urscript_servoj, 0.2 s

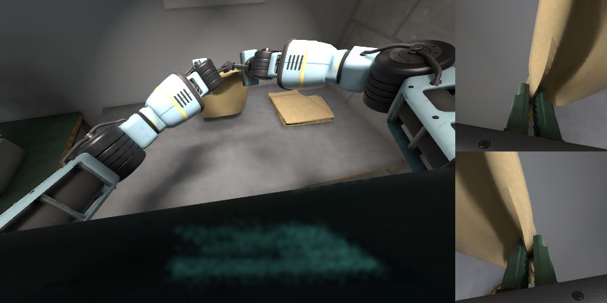R joints 104 25 -112 68 41 -31 -16, 749 -164 1070, 86 14 -50, 49 7 87, 8. L joints 79 -5 -62 53 2 -68 -25, 723 7 1066, 86 13 -50, -49 -7 -87, 7. Torso joints 506. Base. Head -9 54. Camera 101 -11 1421, 58 -9 -81, -15 -99 0
servoj([1.8185, 0.4284, -1.9480, 1.1841, 0.7156, -0.5471, -0.2851]) # right
rq_move(237) # right
servoj([1.3806, -0.0848, -1.0877, 0.9183, 0.0407, -1.1812, -0.4330]) # left
rq_move(239) # left
set_torso([0.506])
set_base([0.000, 0.000, 0.0000])
set_head([-0.1512, 0.9487])

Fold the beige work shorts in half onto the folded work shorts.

servoj([1.8172, 0.4294, -1.9470, 1.1859, 0.7082, -0.5475, -0.2824]) # right
rq_move(245) # right
servoj([1.3791, -0.0838, -1.0881, 0.9210, 0.0374, -1.1814, -0.4287]) # left
rq_move(246) # left
set_base([0.000, 0.000, 0.0001])
set_head([-0.1502, 0.9502])
